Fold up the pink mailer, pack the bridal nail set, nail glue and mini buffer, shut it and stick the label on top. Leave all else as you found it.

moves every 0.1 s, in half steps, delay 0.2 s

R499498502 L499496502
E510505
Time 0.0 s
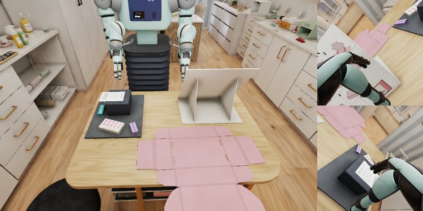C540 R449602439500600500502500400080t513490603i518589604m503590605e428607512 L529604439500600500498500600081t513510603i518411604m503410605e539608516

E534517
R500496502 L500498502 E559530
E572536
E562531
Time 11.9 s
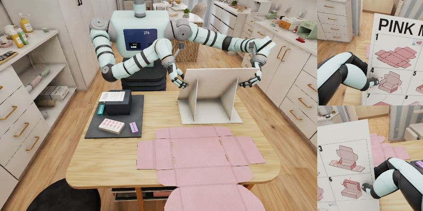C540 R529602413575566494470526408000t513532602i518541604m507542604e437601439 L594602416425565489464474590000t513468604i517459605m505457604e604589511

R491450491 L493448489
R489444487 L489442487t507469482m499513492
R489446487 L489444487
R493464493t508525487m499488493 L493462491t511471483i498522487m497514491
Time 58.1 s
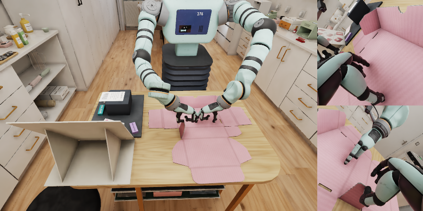C540 R531631376513599498599487489016t513520589i514560590m505537559e479587445 L554639391502600499600499507046t509498604i514415604m505463562e608550436

R528528502t501501500i500498500 Li499504500
R522532502t500502500i500498500 Li498505501
R514532501t500503500i500497500 Lt501495501i498505501
R506524501t500499502i499502502m500500504 Li498506501
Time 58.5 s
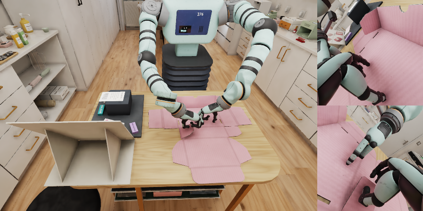C540 R537638376514599498598486489013t514521589i514557590m505537558e485587444 L554639390502600500600498507047t510499604i515415603m505463562e608550436

R504512500 Li497507501
R502504500t500497502
R496482498i500501500 Lt502494501i498508501
R490458497t501494503i500503500
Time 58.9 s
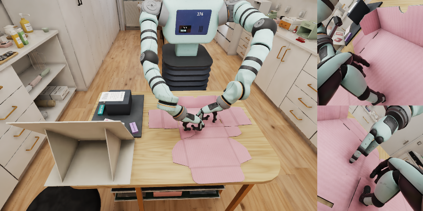C540 R537641377514599497598486489013t513522589i514558592m505536562e487587444 L553639391501600500600499507047t509499604i513416604m505463562e608550436

R480446498t501494502 Li499508501
R468446497t500495501 Li499509501
R450446498504498498500t499494499i499507500
R432448502512494499500 Lt502493500i499509501
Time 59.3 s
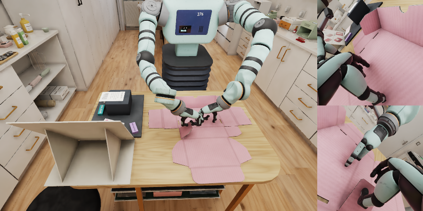C540 R533630376514599497598486489021t514515592i514561592m505537562e479587445 L553639391501600500600499507047t510500604i513417604m505463562e609550436

R419468513524484500500 Li499509501
R412492522532478499500
R413508531534478499500 Lt502492501i499510502
R419518535530480501500
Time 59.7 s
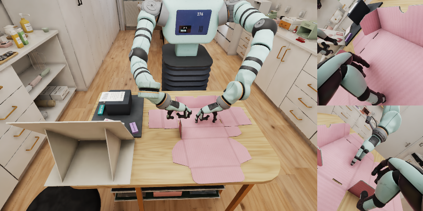C540 R515623380514598514599486497028t513511591i513567592m505537562e473581442 L554639391501600500600499507046t510499603i512418604m505463562e609550436

R428534540520486502500 Li500510502
R434548546512492501500 Li500510501
R436556549506496501500
R444556545
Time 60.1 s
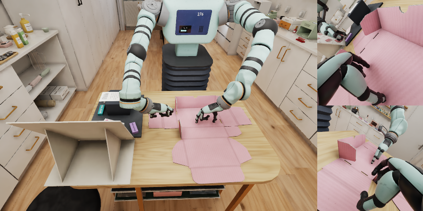C540 R498631389512595530599486505028t513511591i513567592m505537562e469580442 L554639391500600500600500507046t510500604i512418604m505463562e609550436

R469536529 Li500510501
R491510509
R502500500 Li501510501
hold
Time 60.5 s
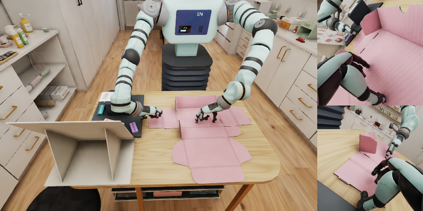C540 R490639395512594531599486506028t513511591i513567592m505537562e463586448 L553639391500600500600500507047t510500604i512419604m505463562e609550436

hold
hold
R506514501 Lt502491500
R510526499
R508518499 Li501511501
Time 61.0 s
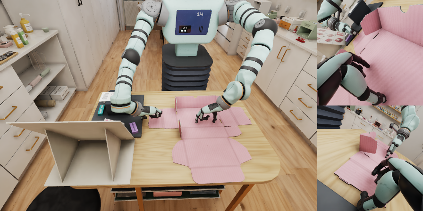C540 R490639395512594531599486506028t513511591i513567592m505537562e464586447 L553639390500600500600500507047t510500604i512419604m505463562e609550436

R506512503
R510512503t497502499
R514510503t496502499
R514504501
